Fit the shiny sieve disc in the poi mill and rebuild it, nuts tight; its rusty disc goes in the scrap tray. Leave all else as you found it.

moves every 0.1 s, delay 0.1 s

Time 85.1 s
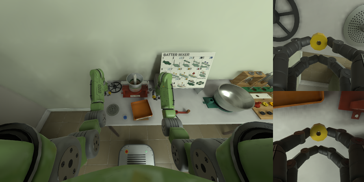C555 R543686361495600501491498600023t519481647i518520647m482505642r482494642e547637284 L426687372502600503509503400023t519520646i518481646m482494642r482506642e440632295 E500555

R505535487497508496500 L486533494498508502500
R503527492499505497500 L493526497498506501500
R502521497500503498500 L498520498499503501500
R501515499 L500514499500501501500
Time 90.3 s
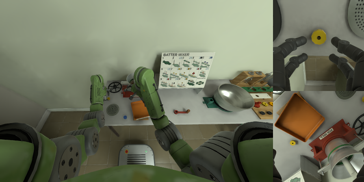C555 R495638348487598515413481546126t519409635i518591636m482591636r482409635e532618280 L423695371500600500502500400043t519530647i518471647m482471647r482530647e439632295 E500555

R495489549500484496500
R499492548499484495500
R501494548498484495500
R502495548497484495500
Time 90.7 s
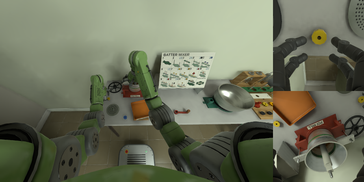C555 R493635369492599508403490523126t519409635i518591636m482591635r482409635e526605300 L423695371500600500502500400043t519530647i518471647m482471647r482530647e439633295 E500555

R503497547497485495500
R504498542497487495500
R504499534498489496500
R504499523499492498500
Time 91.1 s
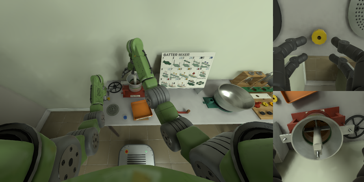C555 R493634387499600500400499503126t519409635i518591636m482591635r482409635e521591316 L423695371500600500502500400043t519530647i518471647m482471647r482530647e439633294 E500555

R504499513500495499500
R504499505
hold
hold
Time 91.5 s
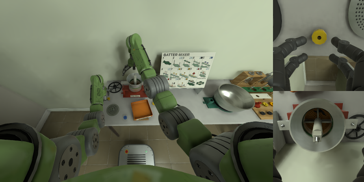C555 R494634391500600500400500498126t519409635i518591636m482591635r482409635e521588320 L423695371500600500502500400043t519530647i518471647m482471647r482530647e439633294 E500555

hold
hold
L501499499
R502499498
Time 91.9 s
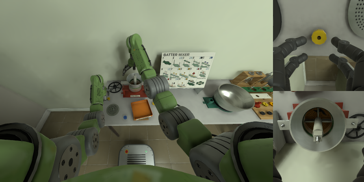C555 R494634391500600500400500498126t519409635i518591636m482591635r482409635e521588320 L423695371500600500502500400043t519530647i518471647m482471647r482530647e439633294 E500555

L502499499
R502499497
hold
hold
hold
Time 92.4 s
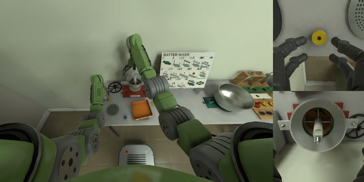C555 R494634391500600500400500498126t519409635i518591636m482591635r482409635e521588320 L423695371500600500502500400043t519530647i518471647m482471647r482530647e439633295 E500555

R502503498
R502508498
R502516499
R502521499
R502521498
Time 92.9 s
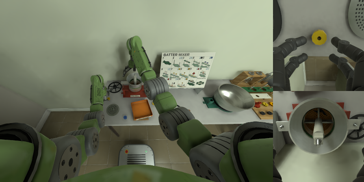C555 R495641391500600500400500498126t519409635i518591636m482591635r482409635e521592320 L423695371500600500502500400043t519530647i518471647m482471647r482530647e439633295 E500555

R501519498
R501517498
R501515498
R502512499
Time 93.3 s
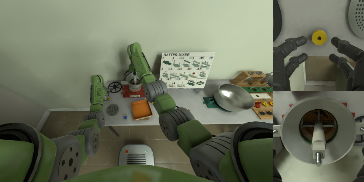C555 R495648391500600500400500498126t519409635i518591636m482591635r482409635e521596319 L423695371500600500502500400043t519530647i518471647m482471647r482530647e439633295 E500555

R502509498
R502504498
hold
R501499498
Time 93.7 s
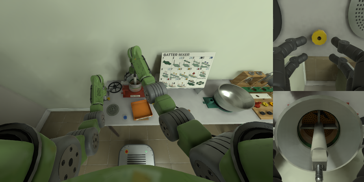C555 R495652391500600500400500498126t519409635i518591636m482591635r482409635e522598319 L423695371500600500502500400043t519530647i518471647m482471647r482530647e439633295 E500555

Rt500502502i500496503m500496503r500503503
Rt500508506i500490507m500491507r500509507
Rt500511508i500487509m500487509r500513509
Rt500511508i500487508m500487508r500515509
Rt500511507i500486506m500485506r500515506
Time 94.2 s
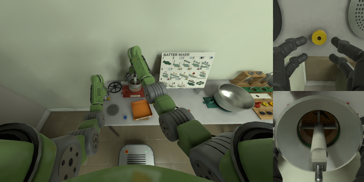C555 R495651391500600500400500498126t519419643i518581643m482581643r482418643e522598319 L423695371500600500502500400043t519530647i518471647m482471647r482530647e439633295 E500555

Rt500507503i500499500m500498501r500502501
Ri500485506m500485506r500516506
Rt500515504i500470509m500470509r500530509
R501500498500499500500t500522505i500456509m500456509r500543509
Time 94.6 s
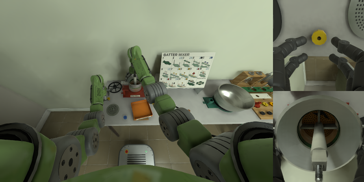C555 R495651391500600500400500498126t519421644i518579644m482579644r482420643e522598319 L423695371500600500502500400043t519530647i518471647m482471647r482530647e439633295 E500555

R502500498t500522506
R502499498i500460508m500460508
R502496498
R502491498
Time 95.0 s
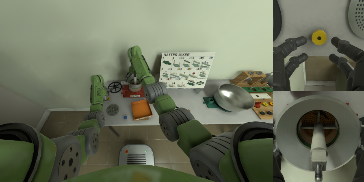C555 R495651391500600500400500498126t519422643i518577644m482577644r482421643e522597319 L423695371500600500502500400043t519530647i518471647m482471647r482530647e439633295 E500555

R502485498 L501498499
R502480498
R502474498
R502468498
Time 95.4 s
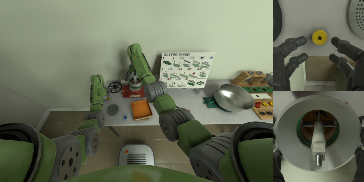C555 R495645391500600500400500497126t519421643i518577644m482577644r482421643e522594319 L423695371500600500502500400043t519530647i518471647m482471647r482530647e439632294 E500555

R501463498
R500460498
R501461498
R501465498
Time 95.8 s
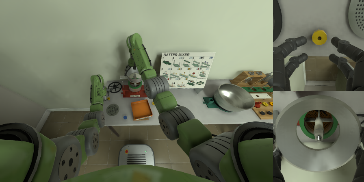C555 R495629391500600500400500497126t519421643i518577644m482577644r482421643e521584320 L423695371500600500502500400043t519530647i518471647m482471647r482530647e439632295 E500555

R501475498
R501484498
R502493498
Rt499522506i500462508m500462508r500543509
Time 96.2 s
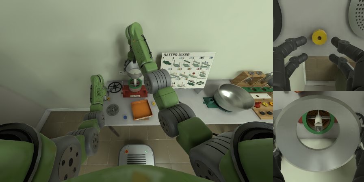C555 R494620391500600500400500497126t519421643i518577644m482577644r482421643e521578321 L423695371500600500502500400043t519530647i518471647m482471647r482530647e439632295 E500555

hold
hold
R506497495501500501500
R512496490502499502500e509503492 Le500499503
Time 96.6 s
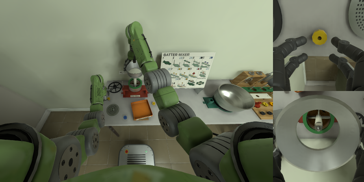C555 R495620391500600500400500497126t519421643i518577644m482577644r482421643e521579320 L423695371500600500502500400043t519530647i518471647m482471647r482530647e439632294 E500555

R520495484502497504500e517507485
R529496479503495506500e523513478 Le500498502
R538502475504494506500e528520473
R542510473504494506500e530523469
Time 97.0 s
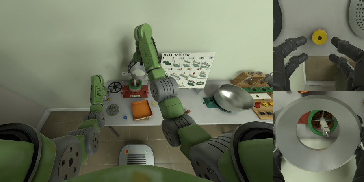C555 R507619383492600506401492491126t519421643i518577644m482577644r482421643e531585310 L423695371500600500502500400043t519530647i518471647m482471647r482530647e439633295 E500555

R542518475504494505500e528525470
R540526478503493504500e524526472
R537532481501493502500e520527477 Le500500502
R535534483501494500500
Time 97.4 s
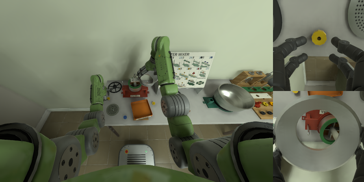C555 R523629374484598510403487480126t519421643i518577644m482577644r482421643e541597297 L423694371500600500502500400043t519530647i518471647m482471647r482530647e439632295 E500555

R533536484500494499500t499523507m501463508
R532537484500493498500
R532537484500493497500
R531537484499494496500
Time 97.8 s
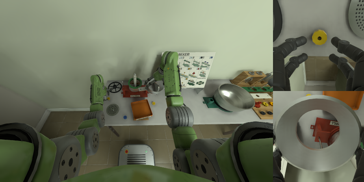C555 R538646368486599509405489470126t519421643i518577644m482577644r482421643e547607288 L423694371500600500502500400043t519530647i518471647m482471647r482530647e439632295 E500555

R530538485498494496500
R530538485498494496500
R530538485498494495500
R529538486498493495500
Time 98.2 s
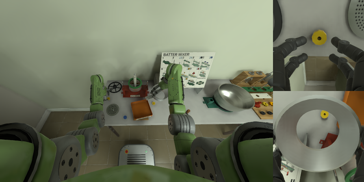C555 R551663362491599505408494461126t519421643i518577644m482577644r482421643e550614283 L423694371500600500502500400043t519530647i518471647m482471647r482530647e439632295 E500555

R528539486498493495500
R527539487498494495500
R523537488498494496500i501463508m501464508r501544509
R518533490499495497500
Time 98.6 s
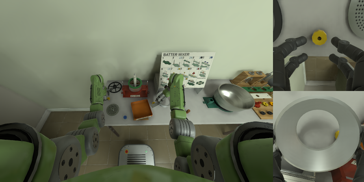C555 R564683356498600500413498451126t519421643i518577644m482577644r482421643e552621280 L423694371500600500502500400043t519530647i518471647m482471647r482530647e439632295 E500555

R511526494499497498500
R505519497
R501514498500499499500
R500510498
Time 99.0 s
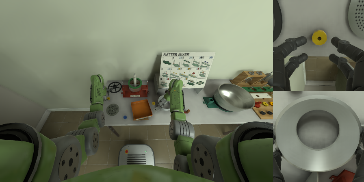C555 R566691355499600499414499449126t519421643i518577644m482577644r482421643e553624279 L423694371500600500502500400043t519530647i518471647m482471647r482530647e439632295 E500555

R500505499
Rt499518506i500473508m500473508r500533509
Rt500506502i500491503m500491503r500511504
Rt500499500i500501500m500501500r500499500
Rt500498499i500500499m500500499r500499499
Ri500500499m500500499r500499499
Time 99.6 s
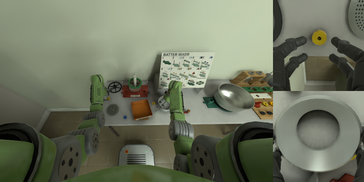C555 R566692355499600499414499449126t519419642i518580643m482580643r482418642e553625279 L423694371500600500502500400043t519530647i518471647m482471647r482530647e439632295 E500555

Rt500498498i500501499m500501499r500499499
Rt500494496i500505497m500505497r500496497
Rt500488491i500513491m500513491r500489491
Rt500491494i500511493m500510493r500491493
Rt500495497i500507495r500494496
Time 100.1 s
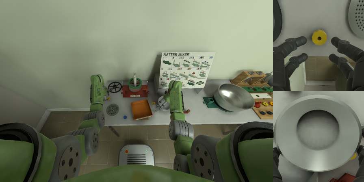C555 R566692355499600500414499449126t519409635i518589636m482589637r482410636e553625279 L423694371500600500502500400043t519530647i518471647m482471647r482530647e439632295 E500555

Ri500502499m500502499
Rt500501501
hold
Rr500501500
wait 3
R499499499
hold
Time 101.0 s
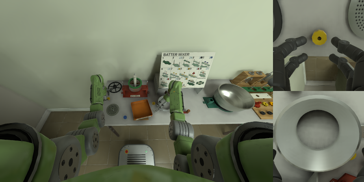C555 R566692355499600499414499449126t519409635i518591635m482591636r482409635e553625279 L423694371500600500502500400043t519530647i518471647m482471647r482530647e439632295 E500555

hold
hold
R500495499
R500489499
R500480499
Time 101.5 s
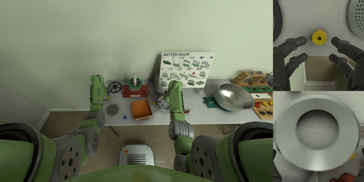C555 R566690355499600500414499449126t519409635i518591635m482591636r482409635e553624279 L423694371500600500502500400043t519530647i518471647m482471647r482530647e439632295 E500555

R500474499t500503502i500497502m500497502r500502502
R499472500501501500500t500505504i500494504m500495504r500504504
R497474499502501500500m500495504r500504503
R489477501505502500500t500504503i500495503m500495503r500505503
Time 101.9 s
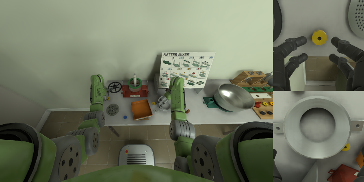C555 R565680355499600501414500450126t519412638i518588638m482588638r482411637e552621278 L423694371500600500502500400043t519530647i518471647m482471647r482530647e439632295 E500555

R480482503508505500500t500505503i500496503m500495504r500506504
R471484505511507501500i500496503m500496503r500504503
R464485506514507502500e490506481
R460486507515508502500t500502501i500496502m500494503r500504502
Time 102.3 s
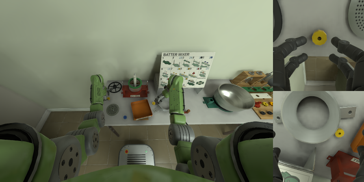C555 R553672358499598518409507458126t519418641i518583641m482583642r482417641e549623271 L423694371500600500502500400043t519530647i518471647m482471647r482530647e439632295 E500555

R459486508515508503500t500509504i500486506m500484506r500514506
R459487508515508504500t500499499i500497501m500497501r500502501
R459487508515508504500t500505502i500489504m500491503r500510504
R458487508515508504500t500495498i500507497m500509496r500493497
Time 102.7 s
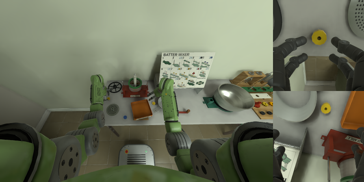C555 R535666363499592539405511472126t519421643i518575645m482575645r482424644e546627264 L423694371500600500502500400043t519530647i518471647m482471647r482530647e439632296 E500555

R457487508515508505500
R456488508515508505500r500493497
R456488509515507506500
R456488509515507506500
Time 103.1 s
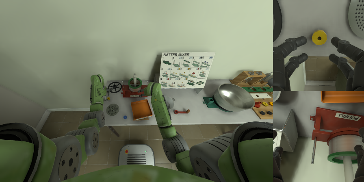C555 R515660368499581559401509486126t519418642i518581642m482581642r482419642e543631261 L423694371500600500502500400043t519530647i518471647m482471647r482530647e439632296 E500555

R457488509515507506500
R462489508513505506500
R468491507511504506500
R478494504508503504500
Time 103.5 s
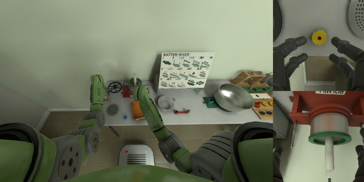C555 R498655372499568574400502497126t519418642i518582642m482582642r482418642e539633263 L423694371500600500502500400043t519530647i518471647m482471647r482530647e439632295 E500555

R488497502505502503500
R496498501
hold
hold
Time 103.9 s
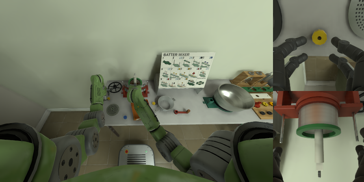C555 R495654373499564577400500499126t519418642i518582642m482582642r482418642e538634263 L423694371500600500502500400043t519530647i518471647m482471647r482530647e439632295 E500555

hold
hold
hold
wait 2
R501502502
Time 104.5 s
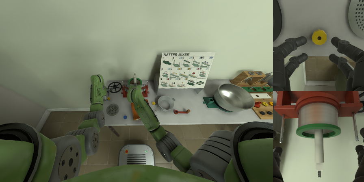C555 R495654373499564577400500498126t519418642i518582642m482582642r482418642e538634263 L423694371500600500502500400043t519530647i518471647m482471647r482530647e439632295 E500555

R501506506
R501511512
R501515517
R501518519
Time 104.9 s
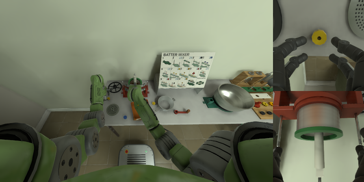C555 R495659379499564576400500499126t519418642i518582642m482582642r482418642e536634267 L423694372500600500502500400043t519530647i518471647m482471647r482530647e439632296 E500555

R501518518
R501515515
R501512512
R500510511
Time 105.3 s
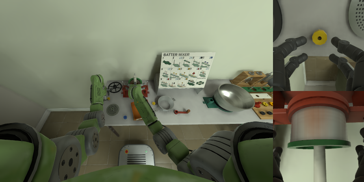C555 R495666386499565576400500499126t519418642i518582642m482582642r482418642e534634271 L423694371500600500502500400043t519530647i518471647m482471647r482530647e439632295 E500555

R500510510
R501508509
R501506506
R501503503
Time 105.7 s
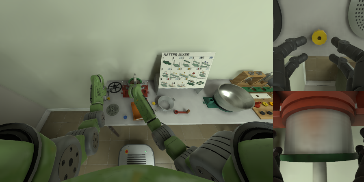C555 R495670390499564576400500498126t519418642i518582642m482582642r482418642e533634275 L423694371500600500502500400043t519530647i518471647m482471647r482530647e439632295 E500555

hold
hold
Rt500505503i500498501m500498501r500502501
Rt500511505i500493505m500492505r500507505
Rt500513505i500489505m500489505r500511505
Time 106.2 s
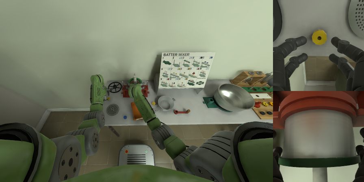C555 R495671391499564577400500498126t519422644i518580643m482580643r482420643e533634275 L423694371500600500502500400043t519530647i518471647m482471647r482530647e439632295 E500555

Ri500488504m500495502r500505502
Ri500487501m500502499r500499499
Ri500489500
Rt500502499i500496499
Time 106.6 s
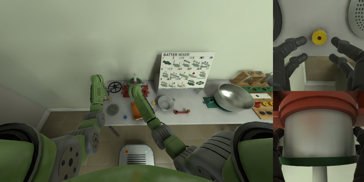C555 R495671391499564577400500498120t519431647i518567647m482580643r482421643e533634275 L423694371500600500502500400043t519530647i518471647m482471647r482530647e439632295 E500555

Rt500504499i500502500
Rt500505500i500498501m500497501r500501501
Rt500508504i500479503m500480507r500518507
Rt500520505i500460501m500462509r500537509
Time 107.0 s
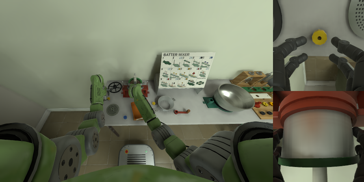C555 R495671391499564576400500498117t519434646i518566646m482580643r482419643e533634275 L423694371500600500502500400043t519530647i518471647m482471647r482530647e439632295 E500555

Rt500530504i500448497m500451507r500550507
Rt500532503m500458506r500546507
Ri500450497m500462506r500541506
R501500500t499532502i500449496m500465506r500538506
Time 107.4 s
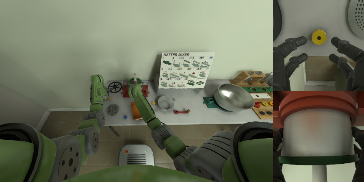C555 R495670391499564577400500499112t519435649i518563647m482569646r482430645e533634275 L423694372500600500502500400043t519530647i518471647m482471647r482530647e439632296 E500555

R501497500
R501492500
R501486500
R501480499
R501474498e499491502
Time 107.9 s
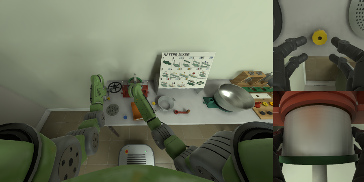C555 R495666390499565576400500498112t519435649i518563647m482569646r482430646e533633275 L423695371500600500502500400043t519530647i518471647m482471647r482530647e439632295 E500555

R500468498e498489504 Le500496502
R500463498e497489505 Le500499502
R501461499
R501458500
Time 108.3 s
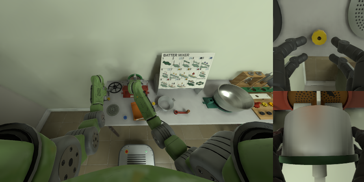C555 R495652390499564576400500498112t519435649i518563647m482569646r482430646e532630277 L423695371500600500502500400043t519530647i518471647m482471647r482530647e439633295 E500555

R501458499
R501458499
R500459499
R500462498
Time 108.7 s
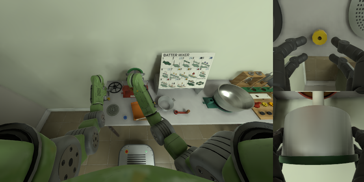C555 R495636390499564576400500498112t519435649i518563647m482569646r482430646e530624280 L423695371500600500502500400043t519530647i518471647m482471647r482530647e439633295 E500555

R501467498
R501476499i500447496m500466506r500536506
R501486499
R501492499
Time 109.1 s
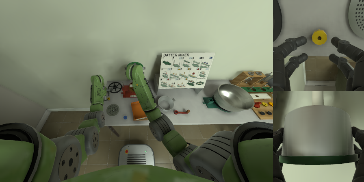C555 R495624390499564576400500498112t519435649i518563647m482569646r482430646e529620283 L423695371500600500502500400043t519530647i518471647m482471647r482530647e439633295 E500555

hold
hold
hold
R505498496500501500500 L503497498501502500500t500499500
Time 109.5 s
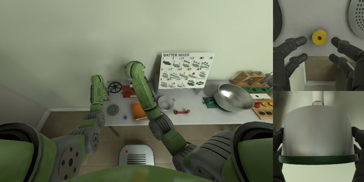C555 R495623390499565576400500499112t519435649i518563647m482569646r482430646e528620283 L423695371500600500501500400043t519530647i518471647m482471647r482530647e439633295 E500555

R511496495500503500500 L507496498502504500500
R520494492499505500500 L512493499503507501500
R529492488499508500500 L517490499505510501500
R538491485498511500500e510496492 L522488499506513501500e504505494
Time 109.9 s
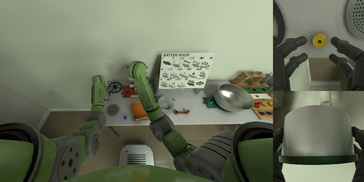C555 R505621387506566575400500508112t519435649i518563647m482569646r482430646e531620281 L429692371499600506489506401042t519529647i518471647m482471647r482530647e441635292 E500555

R543491482498513500500 L525486499507515501500e509509489
R545493481499513500500 L526485499508516501500e509508488
R546496481499513500500m501467506e506502494 L526487498507516502500e509505487
R546498481499514500500 L525486499507516502500
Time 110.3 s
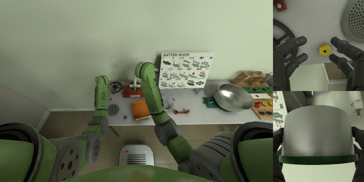C555 R522619380518567572403500525112t519435649i518563647m482569646r482430646e536621277 L438687372500599516468515407042t519529647i518471647m482471647r482530646e445638286 E500555

R546501481499514500500 L525487499507516503500
R546502481499514499500 L525487500508516503500
R546502482500514499500 L525487500508516503500
R546503483501514499500e511499485 L525486499507515504500e504503495
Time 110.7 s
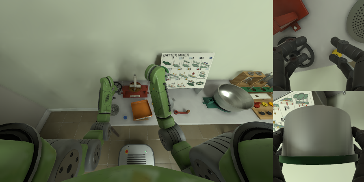C555 R542620373532567566410500544112t519435649i518563647m482569646r482430646e540623271 L449682373500596527445523420042t519529647i518471647m482471647r482530646e449640280 E500555

R546504483501514499500 L525486499507515505500
R546504483501514499500t499532502i501446496m501468506r501535506 L525487499508515505500
R545503484501513499500 L525487499508515505500
R539503487501512498500 L525487499507515506500
